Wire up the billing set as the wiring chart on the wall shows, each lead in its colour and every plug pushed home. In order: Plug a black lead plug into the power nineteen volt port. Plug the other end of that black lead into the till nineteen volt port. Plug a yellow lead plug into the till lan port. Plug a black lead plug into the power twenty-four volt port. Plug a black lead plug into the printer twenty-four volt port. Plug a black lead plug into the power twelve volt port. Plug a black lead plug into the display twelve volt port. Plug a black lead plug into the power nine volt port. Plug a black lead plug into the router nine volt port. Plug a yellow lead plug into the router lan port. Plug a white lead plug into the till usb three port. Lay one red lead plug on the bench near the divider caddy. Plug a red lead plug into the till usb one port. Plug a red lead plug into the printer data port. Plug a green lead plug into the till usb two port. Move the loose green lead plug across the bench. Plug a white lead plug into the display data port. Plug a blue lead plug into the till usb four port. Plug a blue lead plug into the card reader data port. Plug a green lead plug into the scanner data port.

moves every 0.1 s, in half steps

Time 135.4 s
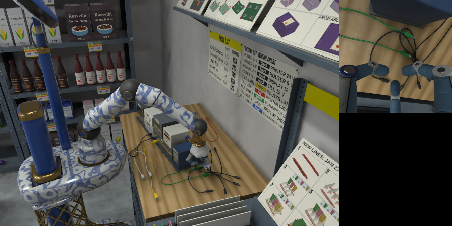C527 R536707512509597523599488511026t500479633i518510632m482510633e460607508

R507520461503538497500
R507518461503538497500
R507518461502536496500
R506520463502536496500
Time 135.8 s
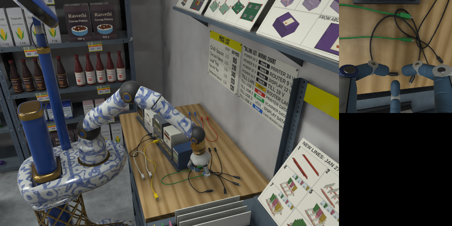C527 R538711503517596522598487482026t500479633i518510632m482510633e460608506

R507520461502538496500
R507518461502538496500
R505518465502534496500
R503510479501520498500
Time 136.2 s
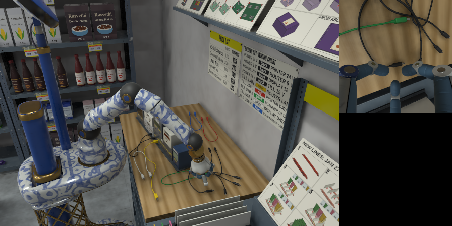C527 R540716494525595517587485453026t500479633i518510632m482510633e461609504

R502502492
hold
hold
R503508484501516498500
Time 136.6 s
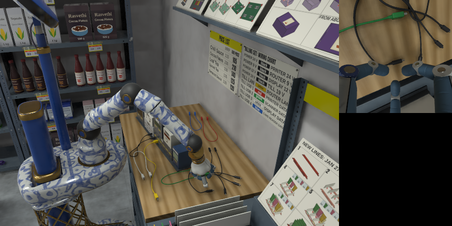C527 R540717492527595515585485449026t500479633i518510632m482510633e461609504

R505518469502532496500
R505520465502536496500
R506516468502532496500
R506512474500524496500
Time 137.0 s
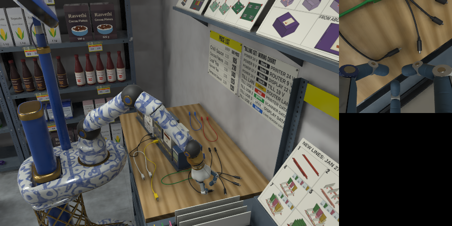C527 R541721485532594510569484430026t500479633i518510632m482510633e462611503

R505508480499518497500
R502504490500510500500
R501502498500504500500
hold
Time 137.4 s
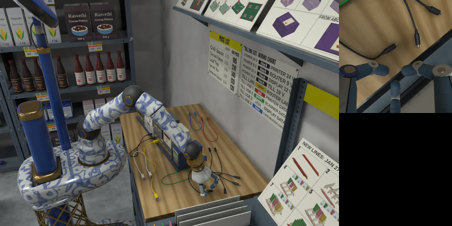C527 R542722483533594507564483425026t500479633i518510632m482510633e463612503

hold
R500498500
hold
hold
R500498500
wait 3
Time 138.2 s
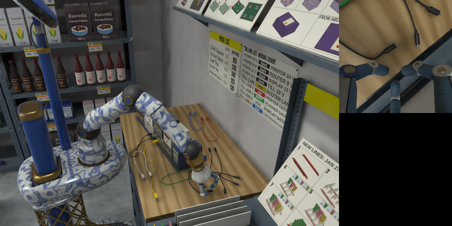C527 R542721483533594507564483425026t500479633i518510632m482510633e463611503

R499508511501500487500t500501500i499500500m501500500
R499516522505502476500t500503499i496498498m504498498
R498516523506502474500t500503500i498499500m502499500
R499514522506502477500t500501499i499499499m502499499
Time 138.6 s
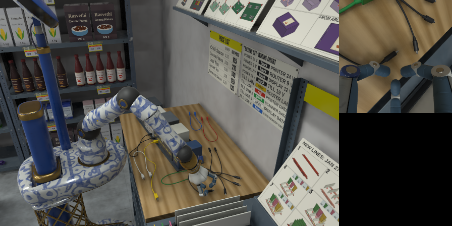C527 R542724487547588509560476424021t500481632i516509632m484509632e458610497

R498514519505502480500t500503499i497498498m504498498
R497514516505502480500t500499500i500499500m501500500
R497516516504500482500t500501499i498499499m502498499
R499514513502500486500t500499501i502501502m498501502
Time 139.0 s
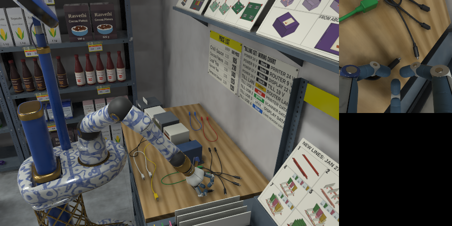C527 R542727491559580511556470423018t500482631i515508631m486508631e452615482

R500518509502500490500t500500501i501501501
R500522504503500495500
R500522500i500500501
R500516500501500498500
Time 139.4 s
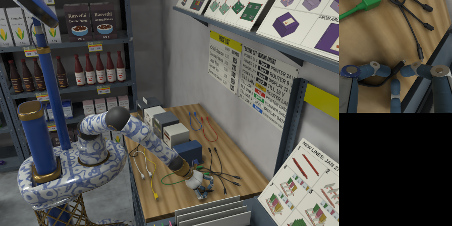C527 R542731492561578511554469422020t500482632i516509632m484509633e450621474

R500508500
hold
hold
R500506500502498496500t500505501i495497500m504497500
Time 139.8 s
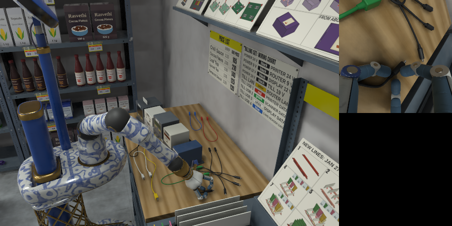C527 R542731492562578512554469422019t500483632i515509633m485510633e450622474

R497504501501496494500
R498504499501498494500i495497500m504496500
R500506500t500504500i495497500m504497500
Rt500504500i495497500m504497500
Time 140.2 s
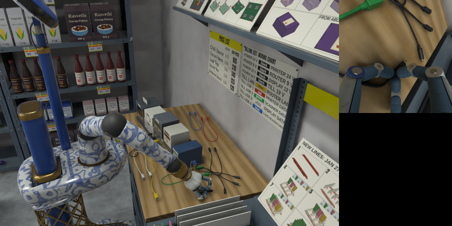C527 R542732492564576513554468422008t500488633i510506633m490507633e447625469

Rt500504500i495497500m504497500
R500504500t500500499i498499499m501498499
Rt500503497i495498496m503497496
Rt500505496i493496494m506495494
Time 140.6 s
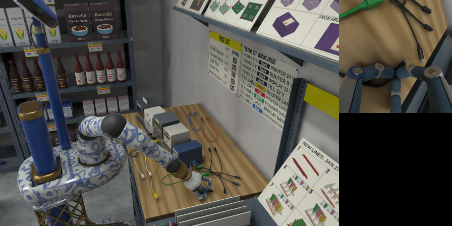C527 R542732492565575513554467422005t500489633i508504632m491506633e447625469

Rt500506496i492496494m507495494
Rt500507495m508494493
Rt500509494i490495493m511492491
Rm512492490
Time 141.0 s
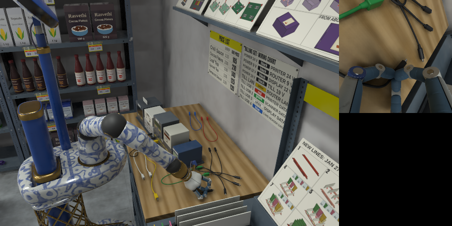C527 R542732492564575513554467422001t500490632i505503630m492506632e447625469

hold
Ri490494493
hold
hold
Re506498507
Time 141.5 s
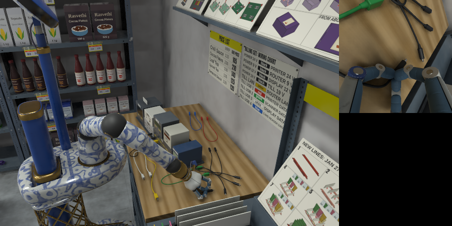C527 R542732492564575513554467422001t500490633i505503630m492506633e447625469

R500504500
Re512490517
R501504498499500502500
Re512490517
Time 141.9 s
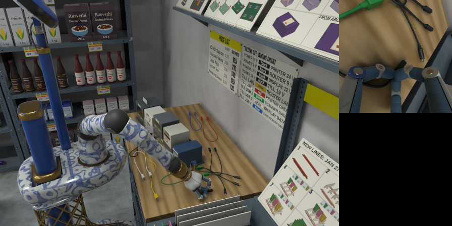C527 R542732492564576513554467423001t500490633i505503630m492506633e449623472

Re512492517
R499504497e511490518
Re513490519
Re514490522
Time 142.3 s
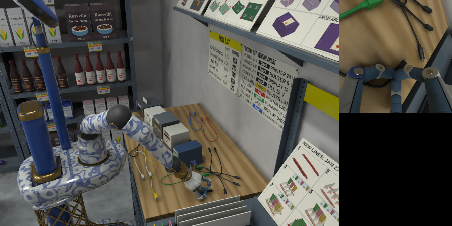C527 R542732492564575514554468423001t500490633i505503630m492506633e451621476

Re516490527
R500504496497502501500e520488533
Re524484542
R502504496e530484554
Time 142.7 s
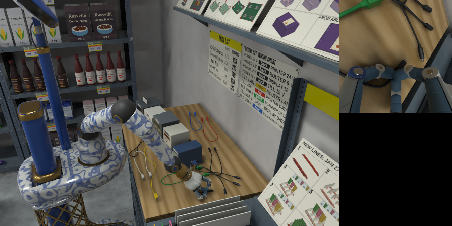C527 R542732492564576513554467422001t500490633i505503630m492506633e455617483

Re535484567
R502504496498500499500t500510493m513491489e541488578
Re536492574
hold
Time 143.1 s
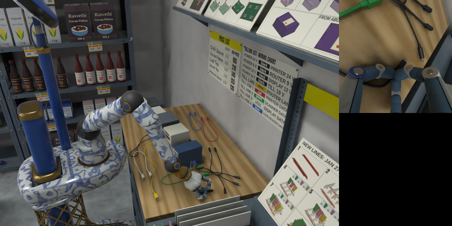C527 R542732492564576514555468423001t500490633i505503631m492506633e462614497

hold
hold
R502490496499500497500
R502476496501500494500
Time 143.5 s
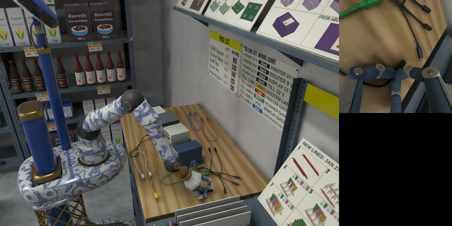C527 R542730492565575514554467423001t500490633i505503631m492506633e462614498

R501458498501500489500t500509494i491495494m511492491
R500448500502500486500t500508495i493496495m509493492
R501440503505500480500
R501436503506498474500t500508494i492496494m510493491
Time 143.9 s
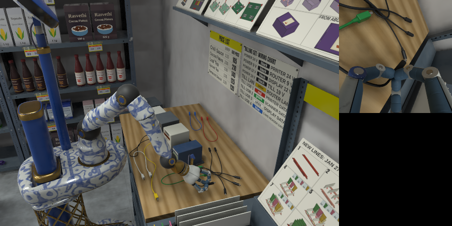C527 R542720492572568515550463422001t500490633i505503631m492506633e457608499

R500432504505496469500
R502432505507496466500t500509493i491495493m511492490
R503430508508496464500t500510493i490494492m513491489
R503428508509496462500t500511492i489494491
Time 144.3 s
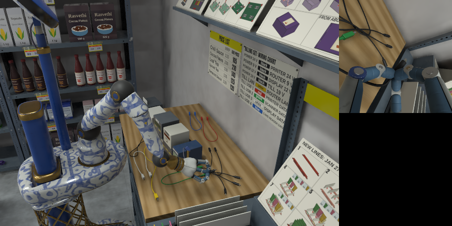C527 R543702494588544520541455421001t500490633i505503631m492506633e452604499

R504424506510496465500
R506418507509496467500
R508408512507494470500
R508400515506494478500
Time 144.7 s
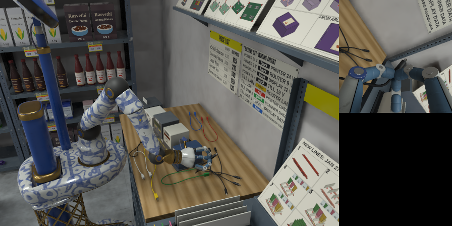C527 R544683496594522524532451419001t500491633i505503631m492506633e447600498

R509398513504494486500
R509396513503494493500t500509493i491495493m512492490
R511396514502492496500t500508495i493496495m510493492
R509396513
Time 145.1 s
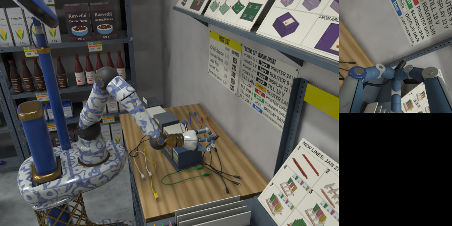C527 R547660499594517529534451420001t500491633i505503631m492506634e437592504

R506394511500494500500
R504394511500494500500i492496495
R503394508501494498500
R501394507501494498500
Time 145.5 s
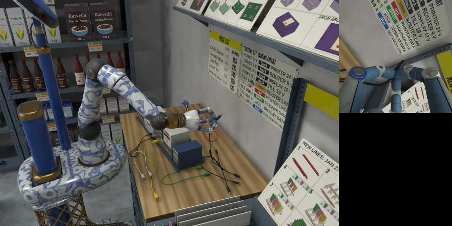C527 R547636501593517533537451421000t500491634i505503631m492506634e427585512

R499394506
R497394505501496498500
R497394507501494498500
R497394505
